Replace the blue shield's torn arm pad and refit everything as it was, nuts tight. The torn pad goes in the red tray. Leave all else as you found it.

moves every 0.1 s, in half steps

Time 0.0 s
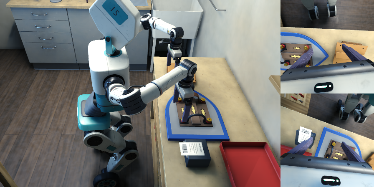C541 R553708453500600500482500598128e494648407 L555716550500600500481500598128e516661613

hold
B500500498
B500500491
B499500482
B498500473
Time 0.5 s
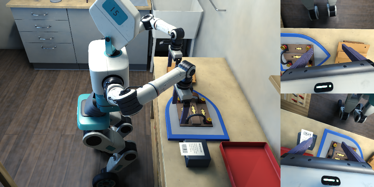C541 R550708449500600500485500599128e491648406 L556716546500600500485500599128e518661611

R498500498 L500500498 B498500465
B498500457
B498500450
R500500498 B498500443
B497500437
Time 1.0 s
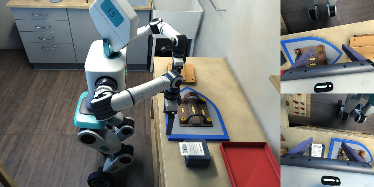C541 R532708431500600500504500600128e468648399 L557716525500600500504500600128e531661597

L500500498 B497500433
B497501428
B496501424
B496500422
B496500421
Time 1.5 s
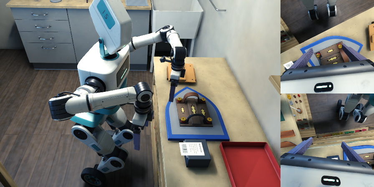C541 R500708410500600500533500595128e430648399 L550716494500600500532500595128e546661571

B496500420
R498500500 B497500421
B497500423
R500500500 B496501425
B496501428
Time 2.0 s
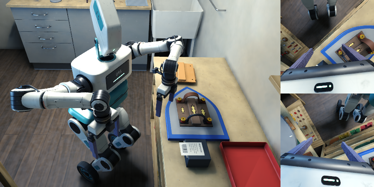C541 R465708400500600500557500582128e391648410 L536716467500600500557500582128e553661539

B497500432
R502500500 B498500438
B498500444
B497500451
B498500458
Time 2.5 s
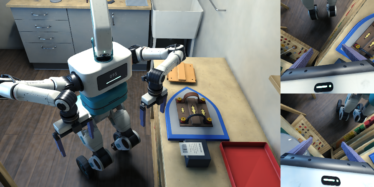C541 R433708400500600500575500566128e365648426 L517716447500600500575500566128e552661514

B498500465
R502500500 L502500500 B499500474
R502500500 B499500483
R504500499 L502500502 B500500491
L502500502
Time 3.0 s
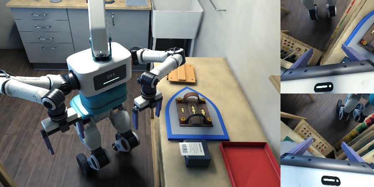C541 R423708401500600500580500560128e356648434 L511716442500600500580500560128e550661505

hold
hold
hold
L508502511500498500460
L520504523500496500460
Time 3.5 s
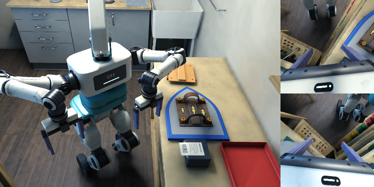C541 R423708401500600500580500560128e356648434 L513716444500600500579500561128e551661506

L532506542500494500460
L545510556500490500500
L555512569500488500500
L560512576502488500460
L562512578502488500460e543510585
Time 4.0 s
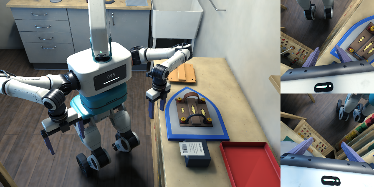C541 R424708401500600500580500560128e356648434 L526719461500600499573500568061e564664523

L562514578502488500468
L560514578502488500500
L562514578502488500500
L562512576502486500500
L560512576502486500500
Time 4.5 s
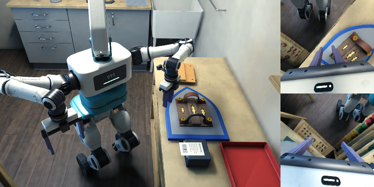C541 R423708401500600500580500560128e356648434 L543723483500600499564500577039e572670549

L560512576502488500500e505522592
L562512578502488500500
L562512578502488500500
L560514576502488500500
L557512570502488500500
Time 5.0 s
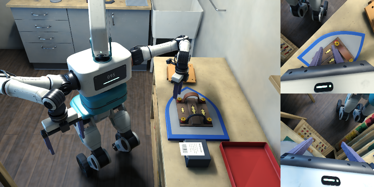C541 R424708401500600500580500560128e356648434 L560727505500600500554500584039e571678574

L549512561500490500500
L535512543500492500500
L520514523
L507510509502498498500
hold
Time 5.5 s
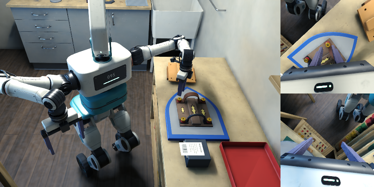C541 R423708401500600500580500560128e356648434 L566730513500600500550500587039e568683585

hold
hold
hold
L502514500
L502532502
L503550504
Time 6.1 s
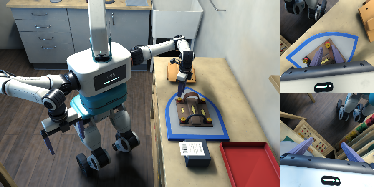C541 R423708401500600500580500560128e356648434 L567733513500600500550500587039e567684586

L501560504
L500552502
L500536500
L500518500
hold
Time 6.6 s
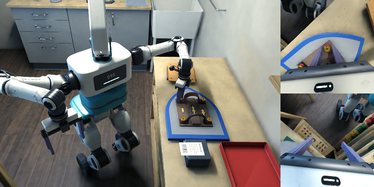C541 R423708401500600500580500560128e356648434 L567745514500600500550500587039e567687588

hold
hold
hold
L500500500500500500461
hold
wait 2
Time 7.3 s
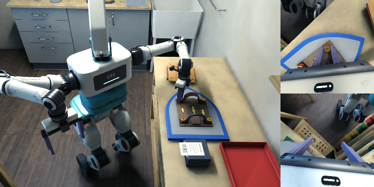C541 R423708401500600500580500560128e356648434 L567745514500600500550500587027e567687588

hold
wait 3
L500500500500482500500
L500500500500450500500
L500500500500430500500
L500500500500424500500
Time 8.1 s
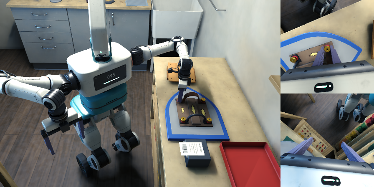C541 R423708401500600500580500560128e356648434 L567745514500600500513500599027e567687588

L500500500500422500500
L500500500500422500500
L500500500500440500500e498494500
L500500500500472500500
hold
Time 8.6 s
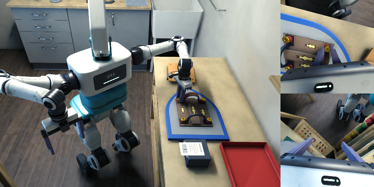C541 R424708401500600500580500560128e356647434 L567745514500600500464500593027e566686588

hold
hold
hold
hold
hold
L500500500500500500513
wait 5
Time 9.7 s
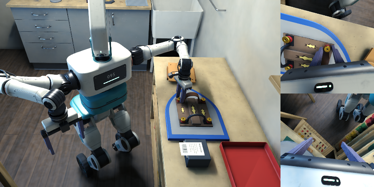C541 R423708401500600500580500560128e356647434 L567745514500600500464500593040e566686588

L500490500500512500500
L500474500500532500500
L497472496505538507500
L492486489513532518500
L492498485518528524500
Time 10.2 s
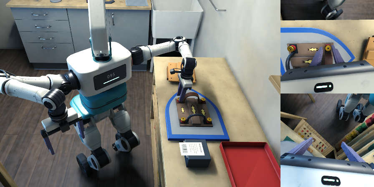C541 R423708401500600500580500560128e356647434 L566740512492599507491493599040e569685584

L492504487522526523500e521482434
L493510491517520518500
L497516496507508507500
L500518502
L500510502
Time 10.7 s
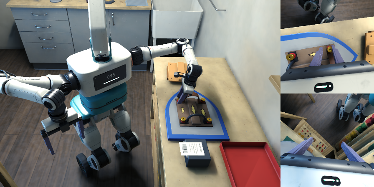C541 R423708401500600500580500560128e356648434 L565742510483597518503483598040e572683573

L500510500500500500500
hold
L500508502
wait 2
L491506505
L481504505
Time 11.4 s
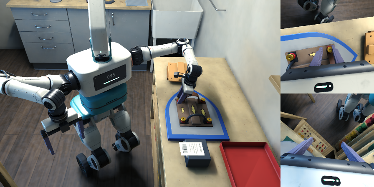C541 R423708401500600500580500560128e356648434 L564742511483597518503482598040e572683573

L478504489
L486506474
L508504473
L528504484
L529504508
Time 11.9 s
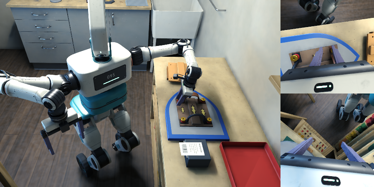C541 R423708401500600500580500560128e356648434 L564742507483597519503482598040e573682569

L516506528
L492506529
L472506518
L471506494
L482506474
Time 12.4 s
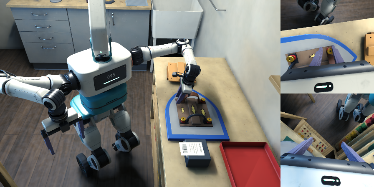C541 R424708401500600500580500560128e356648434 L563742511483597518503482598040e572683573

L508504471
L528504484
L527504508
L516506528
L492506529
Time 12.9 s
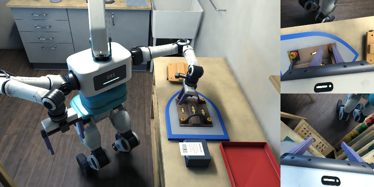C541 R423708401500600500580500560128e356648434 L566742509483597518503483598039e572683572

L472506518e495496519
L473506492
L484506472
L508506471
L528504482
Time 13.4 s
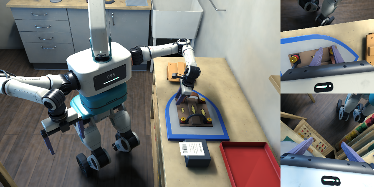C541 R423708401500600500580500560128e356648434 L562742507483597519503481598040e573682570

L529504508
L516506528
L492506529
L472506516
L471506492
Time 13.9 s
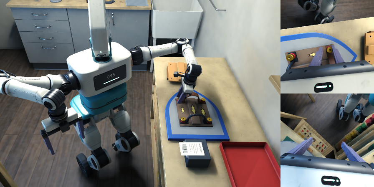C541 R423708401500600500580500560128e356648434 L563742511483597518503483598040e572683574

L482506472
L508506471
L528504482
L529506508
L518506528
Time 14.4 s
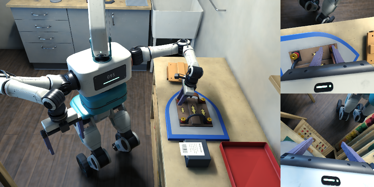C541 R423708401500600500580500560128e356648434 L565742508483597518503482598039e573682570

L492506529
L472506516
L471506492
L484506472
L508506471
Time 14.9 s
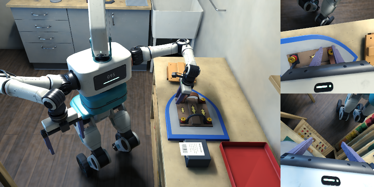C541 R423708401500600500580500560128e356648434 L562742509483597518503482598040e572683571

L528506482
L529506506
L518506526
L503506524
L494506513
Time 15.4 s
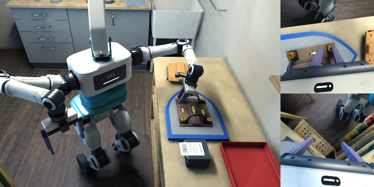C541 R423708401500600500580500560128e356648434 L566742510483597518503482598039e572683573

L492506503
hold
hold
hold
hold
L486504504
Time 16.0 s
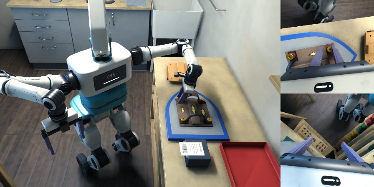C541 R423708401500600500580500560128e356648434 L565742511483597518503482598040e572683573

L476504503e497494508
L476506487
L484506472
L506504471
L526504482
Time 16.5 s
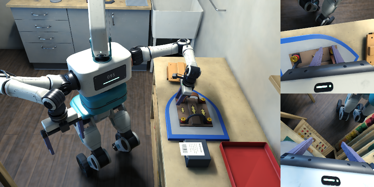C541 R423708401500600500580500560128e356648434 L563742507483597519503482598040e573682570

L529504508
L516506528
L492506527
L472506516
L473506492
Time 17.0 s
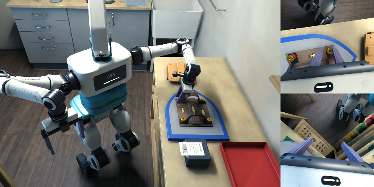C541 R423708401500600500580500560128e356648434 L563742511483597518503483598040e572683574

L484506472
L508506471
L528504482
L527504506
L516506528
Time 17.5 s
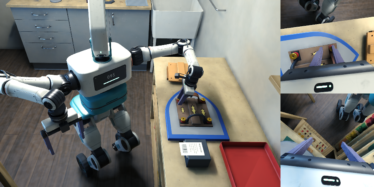C541 R423708401500600500580500560128e356648434 L565742508483597518503482598039e573682570

L492506529
L472506516
L470506490
L484506472
L508506471
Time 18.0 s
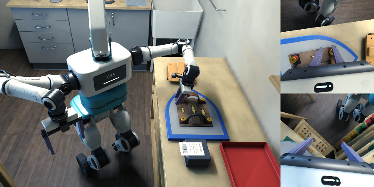C541 R423708401500600500580500560128e356648434 L561742508483597519503482598040e572683571

L528506484
L529506508
L516506528
L492506529e492500531
L472506516
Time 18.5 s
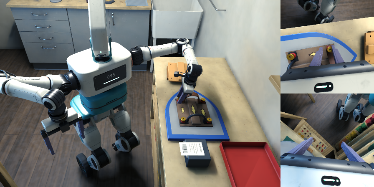C541 R423708401500600500580500560128e356648434 L564742511483597518503483598040e572683573

L470506490
L484506472
L508506471
L528506482
L529506506
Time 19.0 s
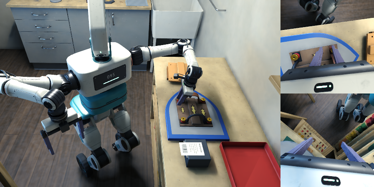C541 R423708401500600500580500560128e356648434 L564741507483597518503482598040e573682569

L518506528
L492506529
L472506518
L471506492
L484506472
